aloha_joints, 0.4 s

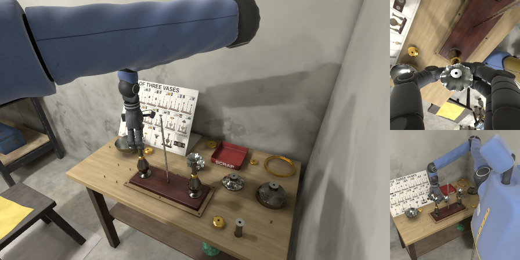R joints 68 98 -89 123 -71 -8 -35, 397 -645 921, -1 1 -100, -84 54 1, 16, tips 0 -21 158, 15 17 159, -15 19 160. Torso joints 807. Base. Camera -375 -378 1493, 67 -50 -54, -61 -79 -2
[1.189, 1.717, -1.561, 2.142, -1.232, -0.140, -0.603, 0.10, 0.000, -0.021, 0.158, 0.015, 0.017, 0.159, -0.015, 0.019, 0.160, 0.807, 0.000, 0.000, 0.000]

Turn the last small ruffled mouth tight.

[1.211, 1.730, -1.581, 2.148, -1.223, -0.140, 0.169, 0.01, 0.000, -0.015, 0.155, 0.015, 0.013, 0.157, -0.015, 0.013, 0.158, 0.806, 0.000, 0.000, 0.000]
